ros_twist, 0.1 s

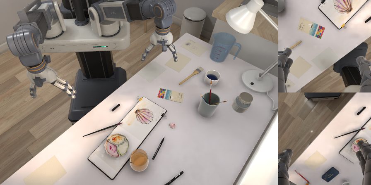R 630 3 1010, 0 0 -100, 0 100 0, 126, tips 0 -75 146, 12 74 147, -12 74 147. L 417 436 975, 0 0 -100, 0 -100 0, 126, tips 0 75 145, 12 -74 147, -12 -74 147. Camera 1098 310 1623, -60 3 -80, 5 100 -1

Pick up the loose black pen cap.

right_twist: {linear: {x: -0.008, y: 0.050, z: -0.010}, angular: {x: 0.00, y: 0.00, z: -0.87}}
right_gripper: {position: 0.116}
right_thumb: {thumb_x: 0.000, thumb_y: 0.090, thumb_z: 0.000}
right_index: {index_x: 0.000, index_y: -0.080, index_z: 0.000}
right_middle: {middle_x: 0.000, middle_y: -0.080, middle_z: 0.000}
left_twist: {linear: {x: 0.072, y: 0.036, z: -0.010}, angular: {x: 0.00, y: 0.00, z: -0.09}}
left_gripper: {position: 0.116}
left_thumb: {thumb_x: 0.000, thumb_y: -0.090, thumb_z: 0.000}
left_index: {index_x: 0.000, index_y: 0.080, index_z: 0.000}
left_middle: {middle_x: 0.000, middle_y: 0.080, middle_z: 0.000}
